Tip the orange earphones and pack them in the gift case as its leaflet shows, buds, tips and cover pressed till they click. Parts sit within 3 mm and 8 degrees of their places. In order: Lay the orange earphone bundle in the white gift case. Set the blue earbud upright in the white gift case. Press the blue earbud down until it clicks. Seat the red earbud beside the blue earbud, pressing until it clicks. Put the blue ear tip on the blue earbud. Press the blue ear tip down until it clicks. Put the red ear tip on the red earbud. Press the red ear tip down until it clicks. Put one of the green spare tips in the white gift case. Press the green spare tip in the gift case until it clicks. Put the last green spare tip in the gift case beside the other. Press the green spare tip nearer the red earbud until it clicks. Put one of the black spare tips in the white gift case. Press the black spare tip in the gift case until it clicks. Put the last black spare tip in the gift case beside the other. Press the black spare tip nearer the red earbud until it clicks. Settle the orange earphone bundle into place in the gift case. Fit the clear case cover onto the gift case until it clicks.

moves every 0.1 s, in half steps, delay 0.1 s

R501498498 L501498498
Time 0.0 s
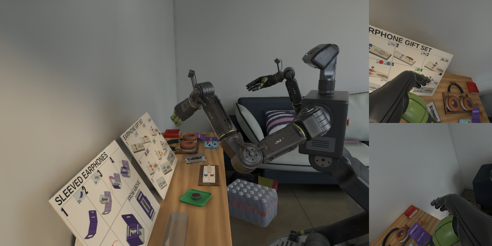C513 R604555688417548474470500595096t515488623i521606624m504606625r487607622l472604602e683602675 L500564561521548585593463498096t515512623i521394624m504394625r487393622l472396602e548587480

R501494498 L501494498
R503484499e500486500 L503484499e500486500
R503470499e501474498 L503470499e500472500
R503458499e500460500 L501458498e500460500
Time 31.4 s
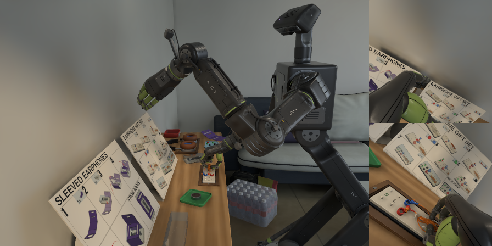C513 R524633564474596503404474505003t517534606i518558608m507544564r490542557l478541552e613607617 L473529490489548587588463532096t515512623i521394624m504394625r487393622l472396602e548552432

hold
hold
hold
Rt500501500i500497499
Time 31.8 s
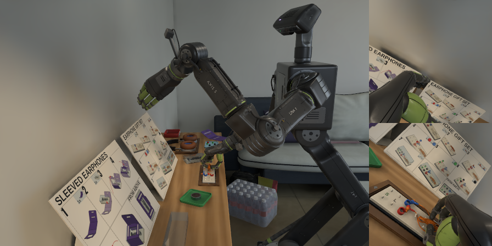C513 R524633564473596503404472505002t517534606i518559609m507544564r490542557l478541552e614607617 L473529490489548587588463532096t515512623i521394624m504394625r487393622l472396602e548552432

Rt500500501i500499500
Rt500497501i500502500
Rt500496502i500503500
Rt500496501
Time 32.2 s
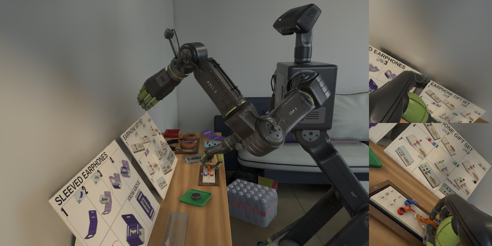C513 R524633564473596503404472505003t517534605i518560609m507544564r490542557l478541552e613607617 L473529490489548587588463532096t515512623i521394624m504394625r487393622l472396602e548552432

Rt500497501i500502500
Rt500497500
Rt500497501
R504492502
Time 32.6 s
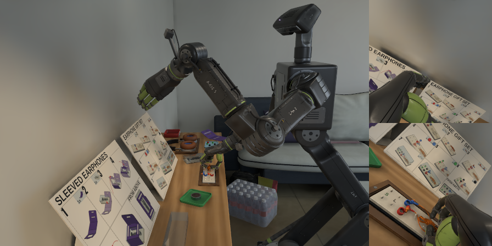C513 R524633564473596503404472505006t517532605i518562609m507544564r490542557l478541552e613607617 L473529490489548587588463532096t515512623i521394624m504394625r487393622l472396602e548552432

R504474502
R503456515499502502500t500500501i500501500m500500502r500499502l500499501e491496513
R509444542499504502500t500502500i499501499m500499506r500498503e497490530
R515444568499508502500i500500499m500499507r500498504l501498503e511486547
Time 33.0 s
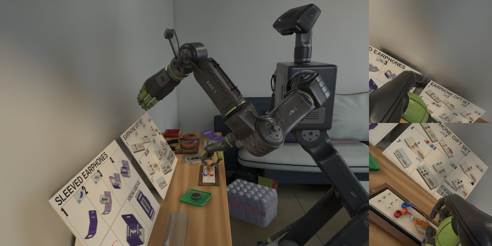C513 R524627566472596503404472506008t517530606i518563609m507544565r490542559l478541553e613606620 L473529490489548587588463532096t515512623i521394624m504394625r487393622l472396602e548552432

R519448586498512504500m500500506r501498504l501499505e522480555
R520452596498512504500m500501504l501499505e527474563
R520454596498512504500r500500502e531468565
R519454595498514504500r500500502l500500502e531462565
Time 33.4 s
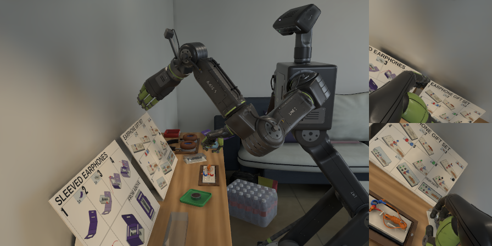C513 R528616585470595504406470514007t517532606i518563608m507544573r491539563l479539558e619600633 L473529490489548587588463532096t515512623i521394624m504394625r487393622l472396602e548553432

R520454596498514504500e532456566
R519458597498512504500r500500502
R519466597499512502500r500501501
R520474600502514501500
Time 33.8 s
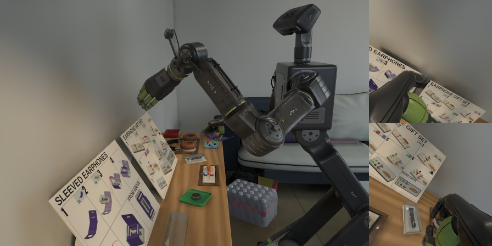C513 R531607606468595505408468523007t517532606i518563608m507544574r490539565l479539559e627589648 L473529490489548587588463532096t515512623i521394624m504394625r487393622l472396602e548553432

R522486601504516500500
R521494603505516498500
R519498602505514498500e544428545
R519498602505514498500e542426539
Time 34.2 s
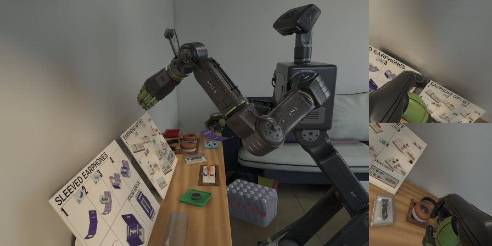C513 R536605628470595511411468533007t517532606i518563608m507544574r491540566l479539559e637575658 L473529490489548587588463532096t515512623i521394624m504394625r487393622l472396602e548553432

R521498603505516498500e540434527
R520498605505516498500
R520498605505516498500
R521498603507516499500
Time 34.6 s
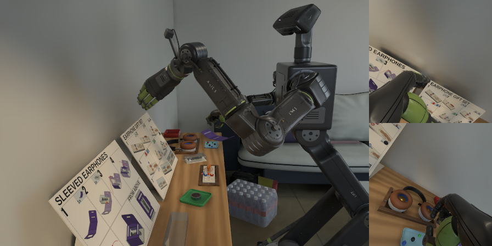C513 R540605651473595517415468541007t517532606i518563608m507544574r491540566l479539559e646563662 L473529490489548587588463532096t515512623i521394624m504394625r487393622l472396602e548553432

R521502603507516499500
R521508603503516499500e523488495
R519514602500514500500e517488498
R519518602497514501500e513492498
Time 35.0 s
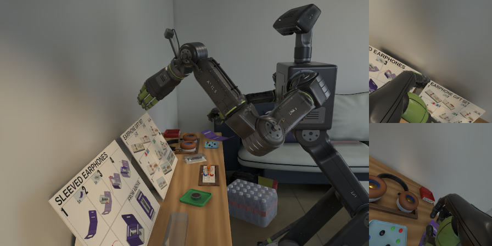C513 R544607674476594523420467550007t517532606i518563608m507544574r491540566l479539559e651560661 L473529490489548587588463532096t515512623i521394624m504394625r487393622l472396602e548553432

R521522603496514503500e508496498
R519522602496514503500
R519522602496514503500
R519522602496512503500
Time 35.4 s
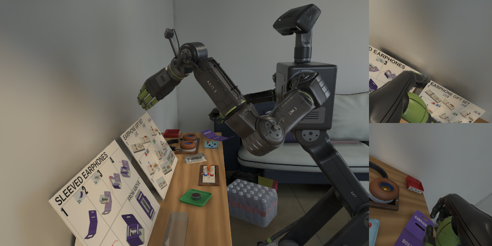C513 R548612696477595522426468559007t517532606i518563608m507544574r491540566l479539559e652558662 L473529491489548587588463532096t515512623i521394624m504394625r487393622l472396602e548553432

R520522600496512503500
R517516578497510501500e481484514
R509506537e488488509
R503498506500502500500e497498501
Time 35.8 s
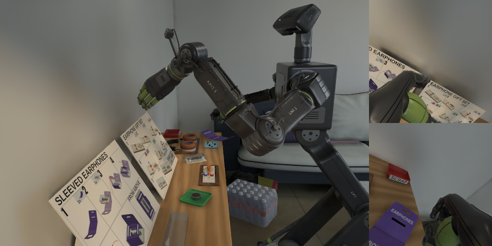C513 R552617715478595521431469565007t517532606i518563608m507544574r491540566l479539559e648555665 L473529491489549587588463532096t515512623i521394624m504394625r487393622l472396602e548553432

Re501504498
hold
hold
R501498498
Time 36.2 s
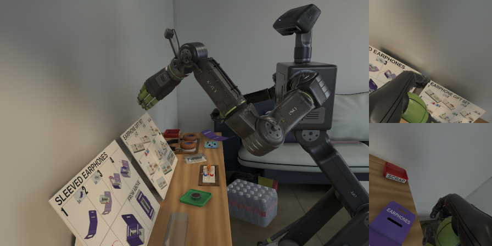C513 R552616715478595521431469566007t517532606i518563608m507544574r491540566l479539559e648556664 L473529491489549587588463532096t515512623i521394624m504394625r487393622l472396602e548553432

Rt501500501
Rt512505503i499508504m499500507r500500502
Rt534521500i499537510m498510532r499500517l501498505
Rt544538489i502561502m497553551r496527548l497507528
Rt534551475i506561488m498597527r493578545l487543544
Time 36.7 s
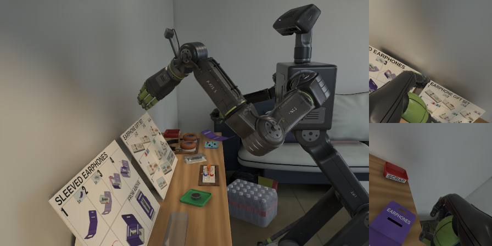C513 R552617715478595521431469566009t542544609i516588618m505548597r490539578l480538564e648556664 L473529491489549587588463532096t515512623i521394624m504394625r487393622l472396602e548553432

Rt507551468i509541480m500595492r493597513l479578522
Rt493535475i507519486r496573483l483571497
Rt489519487i504504496m501511492r500525487l496539482
Rt494504499i498488511m500491507r500503498l501509493
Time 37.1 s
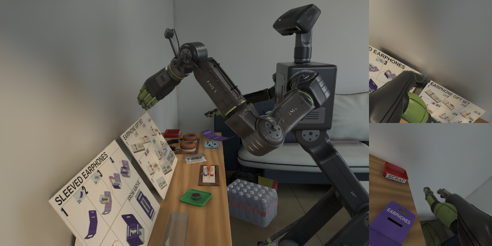C513 R552617715478595521431469566031t561600575i526641599m504650605r482638604l459615593e648556664 L473529491489549587588463532096t515512623i521394624m504394625r487393622l472396602e548553432

Rt497487509i491460526m499456520r501474515l502496503
Rt491472514i491431526m500414501r504431511l506460515
Rt480460509i496424512m502411464r507410475l514427496
Rt468455496i499451501m503446454r506435450l515434468
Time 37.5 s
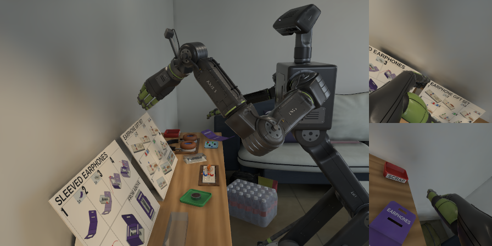C513 R552617715478595521431469566000t551583587i517586629m504576620r486585619l466592603e648556664 L473529491489549587588463532096t515512623i521394624m504394625r487393622l472396602e548553432

Rt475468494r503474458l504464458
Rt488484497i500493498m500497491r501496483
Rt494496499m500499494r500499493l503500491
R501502498t498498499i500497499m500500495r500501495l502500497
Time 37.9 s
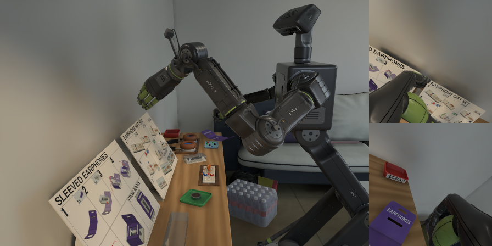C513 R552617715478595521431469566000t524546582i517550625m506543579r490540570l476539561e648556664 L473529491489549587588463532096t515512623i521394624m504394625r487393622l472396602e548553432

R506526494l501500499
R510550490t499499499
R509560487t499500499
R508556489e497542480
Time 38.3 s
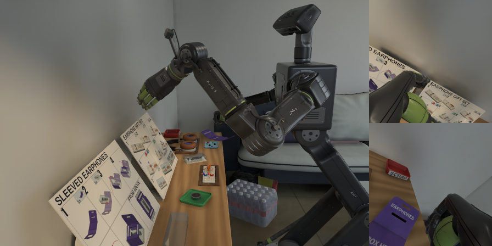C513 R553624713478595521431469566000t522544581i517547624m506544575r490541566l478539560e648563662 L473529491489549587588463532096t515512623i521394624m504394625r487393622l472396602e548553432

R505544491e497532485
R502530496e495526488
R497516494e495518493
R490502490e493510496
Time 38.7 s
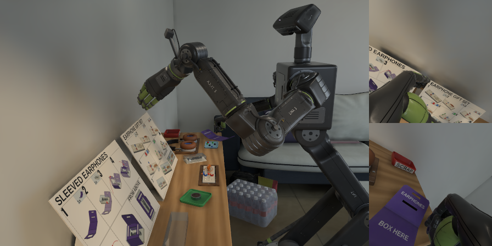C513 R553633712478595521431469565000t521544580i517547624m506544575r490541566l478539560e647568659 L473529491489549587588463532096t515512623i521394624m504394625r487393622l472396602e548552432

R484498487e489508499
R479496488e487508499
R478496490e484510500
R478496490e484510500
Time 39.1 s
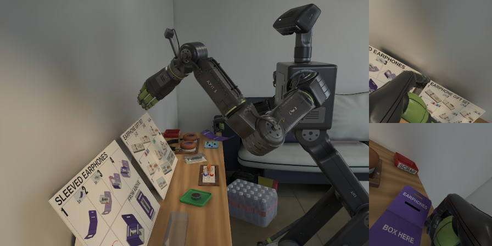C513 R549634710478595521431469565000t521544580i517547624m506544575r490541566l478539560e644570659 L473529491489548587588463532096t515512623i521394624m504394625r487393622l472396602e548552432

R478498490e484510500
R478498490e484510500
R478496490e484510500
R478496490e483510498
